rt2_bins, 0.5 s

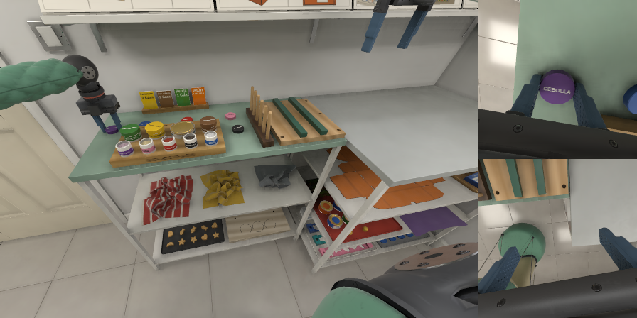R 505 -542 309, 0 0 -100, 0 -100 0, 110. L 876 228 13, 0 0 -100, -14 -99 0, 45. Base. Camera 139 -30 397, 70 -25 -67, -34 -94 0

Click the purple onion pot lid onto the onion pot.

0 128 128 128 128 128 128 0 86 121 169 128 128 128 171 128 128 128
